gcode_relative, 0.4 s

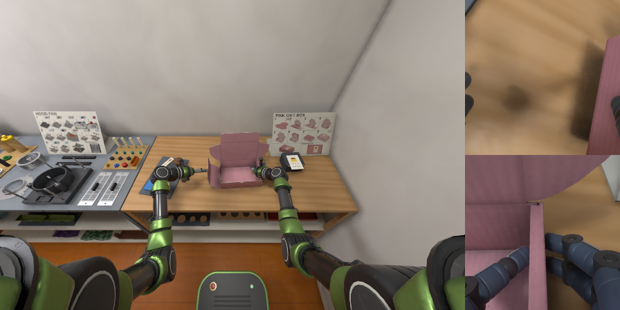R 735 -166 39, 81 1 -59, 9 -99 11, 6, tips 0 -16 145, 12 8 146, -12 6 145. L 631 224 83, 48 -18 -86, 21 -93 31, 126, tips 0 73 146, 12 -72 147, -12 -72 147. Base. Head 0 48. Camera 106 2 839, 67 0 -74, 0 -100 0

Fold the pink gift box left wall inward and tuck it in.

T1 G91 G1 X-0.3 Y0.0 Z0.2 A0.0 B0.0 C0.0 S0.0
T2 G91 G1 X18.1 Y-26.1 Z-1.7 A1.1 B-4.4 C-6.5 S90.3
T2 M100 (thumb) 0.0 -14.3 -0.1
T2 M100 (index) 0.0 14.4 -0.6
T2 M100 (middle) 0.0 13.6 -0.6
